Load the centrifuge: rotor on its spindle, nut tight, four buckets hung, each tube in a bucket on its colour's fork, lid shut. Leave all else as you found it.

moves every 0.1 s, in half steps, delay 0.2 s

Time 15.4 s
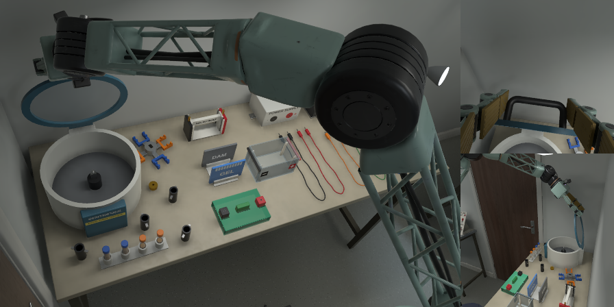C553 R429680444470572563591503540100e556583343

R482504545
R492504522508504494500
hold
R500502503
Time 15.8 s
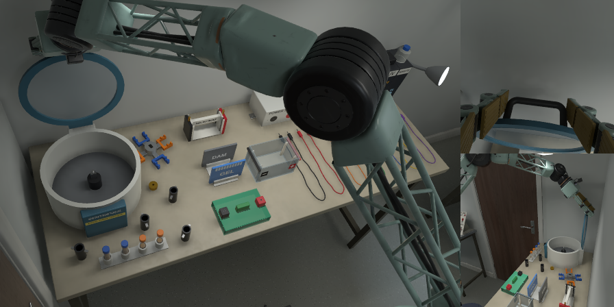C553 R423679457470572562592504540100e550591352

hold
R500502503504502492533
hold
R500502500
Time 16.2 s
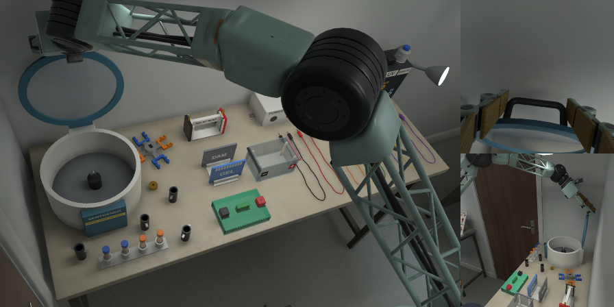C553 R422679458469571563592504540100e550591352

hold
hold
hold
hold
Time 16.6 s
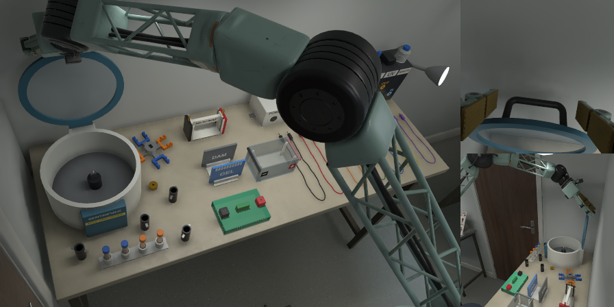C553 R422680458472571564592501539133e549593352

hold
R510480480
R520466457500500500460
R535470434499500498460
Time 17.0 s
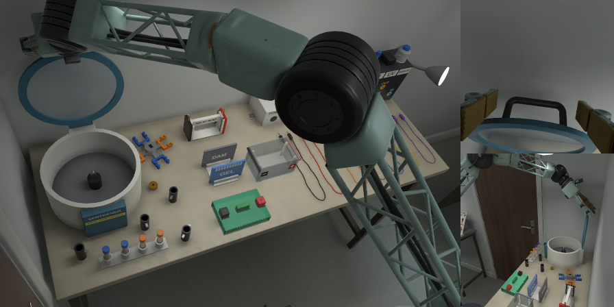C553 R422680458472571565592500539133e548593352

R543502431493498495460
R557542450485494491460
R574566475476490486460
R583582493469488483465
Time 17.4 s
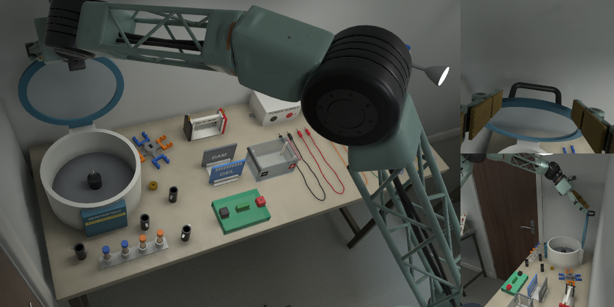C553 R428676447472572564592500540112e555584344

R583588496466486483500
R583590499468486482500
R578592505468486482500
R568598513468486482500
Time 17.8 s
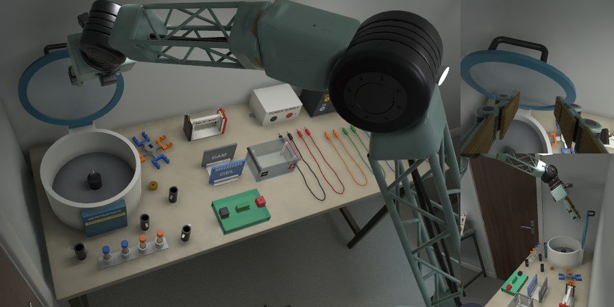C553 R444691443475583549588499548062e563579348

R563602522471488482500
R553604529474488483500
R549606533476488483500
R547606537478490484500
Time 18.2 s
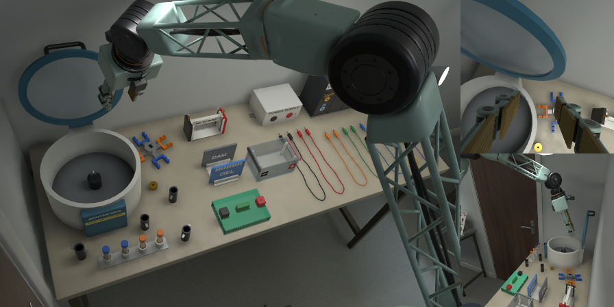C553 R459710445481594530583499556062e564583359

R544606540480490485500
R542606541480490485500
R541604539480490485500
R536606536485492487500
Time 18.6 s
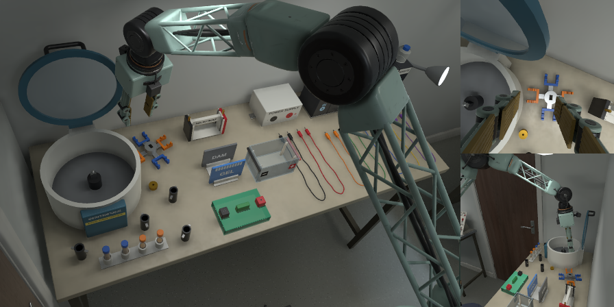C553 R469732453490599513578499563062e560596375

R529606528489494489500
R518592516495496494500
R509572508499498498500
R503538500
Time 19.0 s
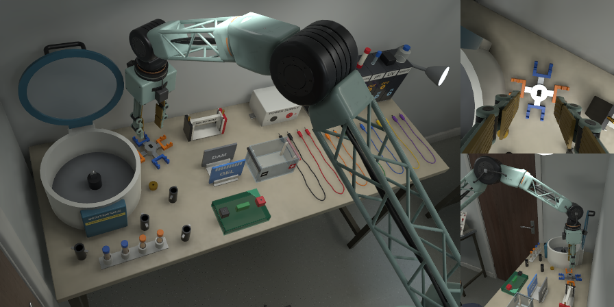C553 R477755460500600500573500568062e554614389

hold
R499498498
hold
R500502500
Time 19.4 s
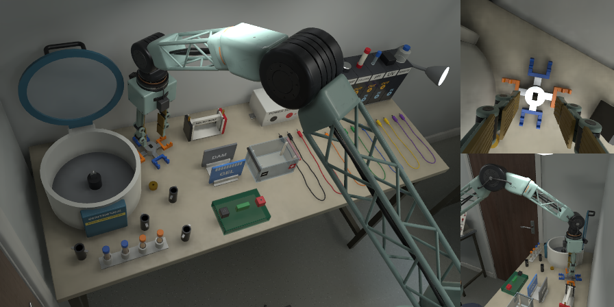C553 R478764461500600499573500569062e552620392

hold
R499514498500502500500
R498544497500506500500
R498564494500506500500
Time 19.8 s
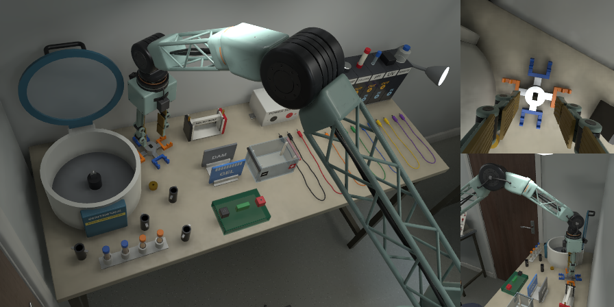C553 R478765461500600500573500568062e552620392

R499562496500504500500
R499538498
R500518500
hold
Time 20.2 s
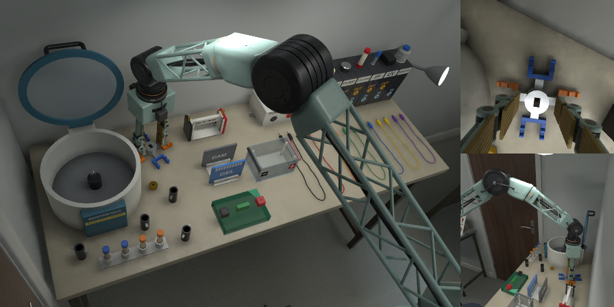C553 R477776460501600499575500566062e549625394

hold
R500500500500500500469
hold
hold
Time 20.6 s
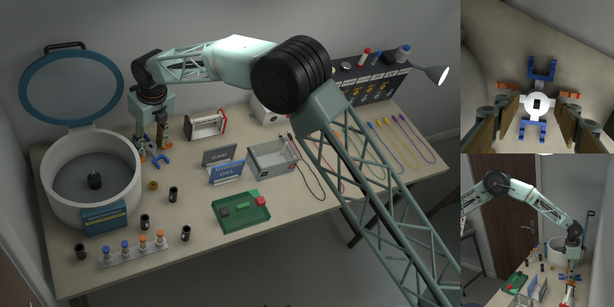C553 R477777460500600500575500566062e549626394

hold
hold
hold
hold
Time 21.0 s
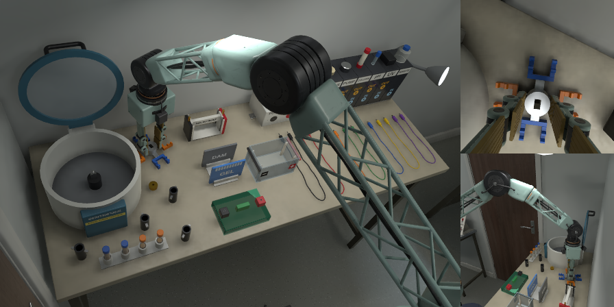C553 R477777460500600500575500566041e549626394

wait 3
R500472500
R500442500
R500408500
R498398501
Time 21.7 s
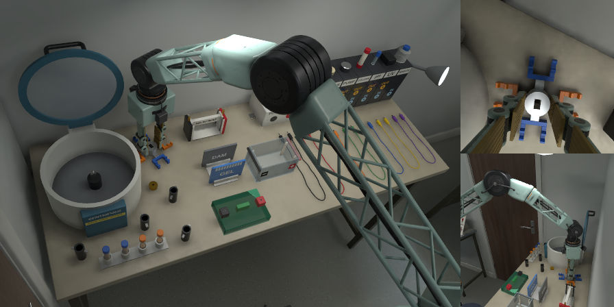C553 R477776460500600500575500566041e549625394

R498390501
R500388500
R496394495500492500500
R489400489500482500500
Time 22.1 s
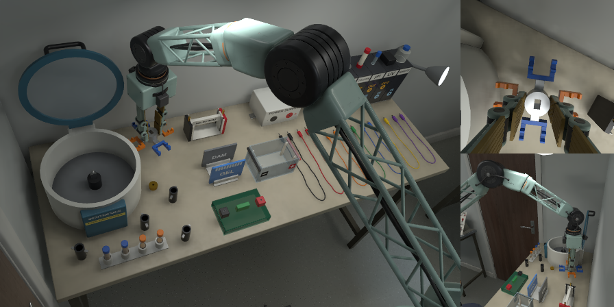C553 R477756460500600500575500566041e554615390

R468422466499468498500
R450446443499456498500
R435476427500444497500
R430492420500436500500
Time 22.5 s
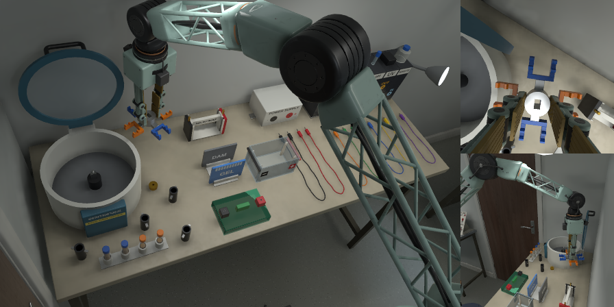C553 R475735457499600500566501575041e557607384

R429504419498432501500
R430508417498432501500
R429510416498432501500
R429518419498436501500
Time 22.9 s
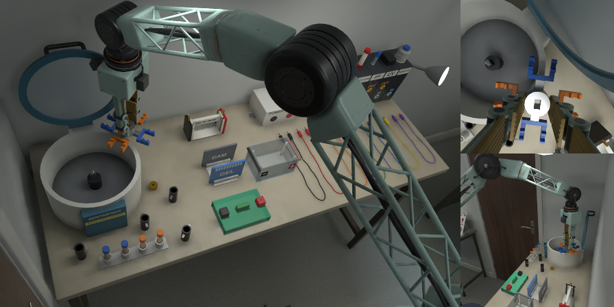C553 R460732441501600500527500596041e549607375

R434532425498442501500
R441544432500450503500
R460552452498464504500
R482550476498478504500
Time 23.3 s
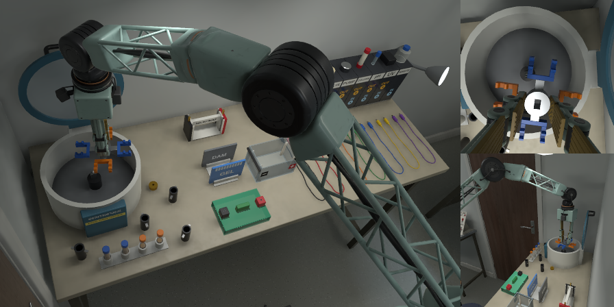C553 R446736424502600500480500598041e539612367

R493530495497490502500
R500510500498498501500
hold
hold
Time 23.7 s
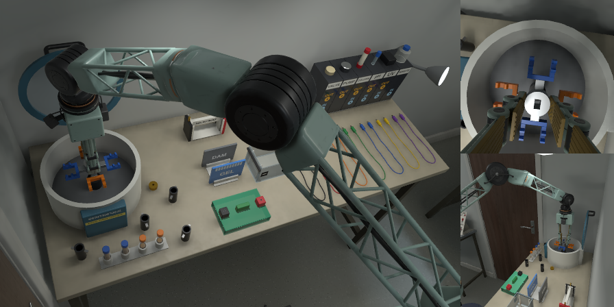C553 R440746417501600500461500592041e535616364

R500512500
R500524500
R500530500
R502524499
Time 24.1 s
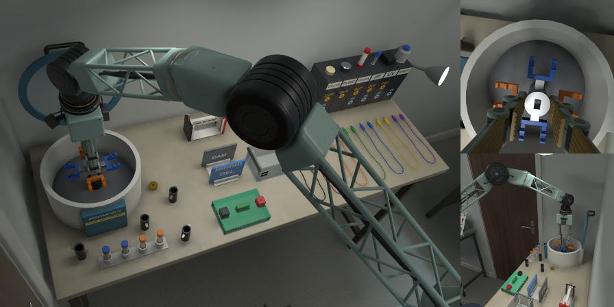C553 R440747417500600500461500592041e535616365

R502524499
R500528500
R500530500
R500530500
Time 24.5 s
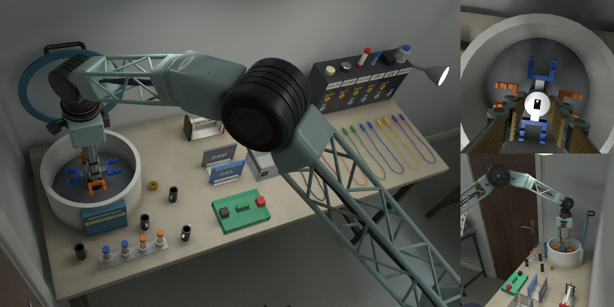C553 R440753417500600500461500592041e533619365

R500518500
R500504500
hold
hold
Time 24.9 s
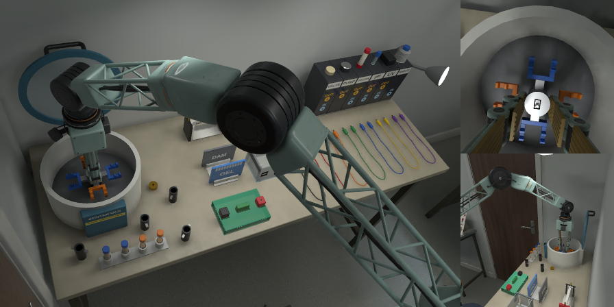C553 R440759417501600500461501592041e532622366

R500502500500500500515
hold
hold
hold
hold
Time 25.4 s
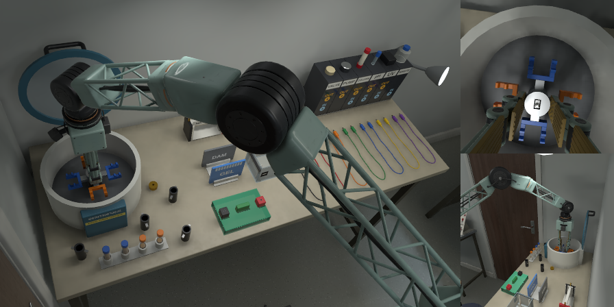C553 R440759417501600500462501592049e532622366

hold
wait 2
R501474502
R506446501500500500492
R524422504
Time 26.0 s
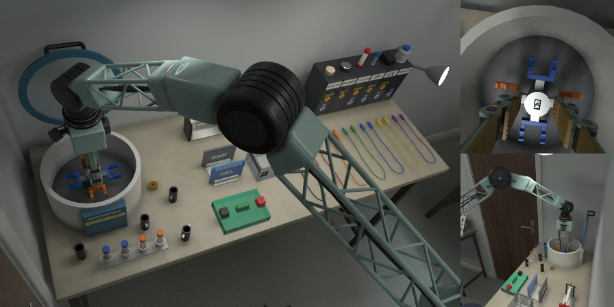C553 R440759417500600500461501592056e532622366

R546424507
R573438512
R591456515
R600476518
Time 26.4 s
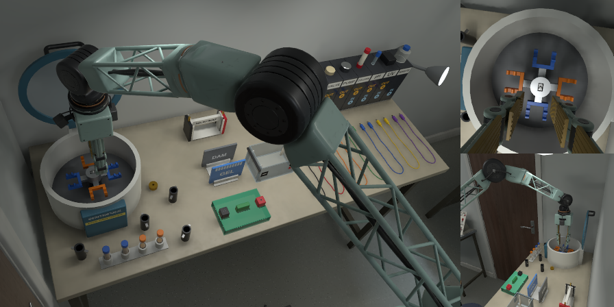C553 R447744418500600500461500592048e538612365

R603484518
R604496515
R601508515
R582536514
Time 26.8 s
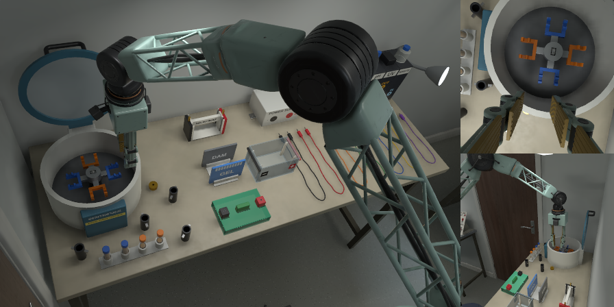C553 R467739422499600500461499592048e552597365

R559562510
R529590505
R511596501
R502584499
